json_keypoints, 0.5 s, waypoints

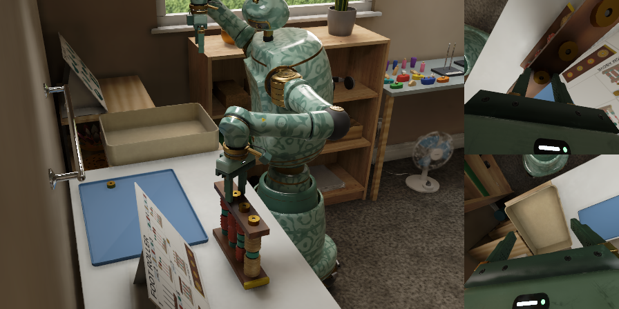R 351 -101 411, 1 0 -100, -1 100 0, 110. L 329 611 198, 0 0 -100, 76 65 0, 42. Base. Camera 522 1743 933, -14 -87 -47, -99 16 1
{"right": {"points": [350.5, -100.8, 531.0, 351.9, -166.3, 411.3, 350.8, -36.3, 410.7]}, "left": {"points": [328.1, 610.7, 318.1, 352.4, 630.8, 198.2, 305.0, 590.4, 198.0]}, "base": [0.0, 0.0, 0.000]}

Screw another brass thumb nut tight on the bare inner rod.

{"right": {"points": [350.6, -100.8, 530.9, 351.9, -166.4, 411.2, 350.8, -36.4, 410.6]}, "left": {"points": [328.0, 610.1, 318.1, 322.7, 641.2, 198.2, 333.8, 579.9, 198.0]}, "base": [-0.1, -0.1, 0.000]}
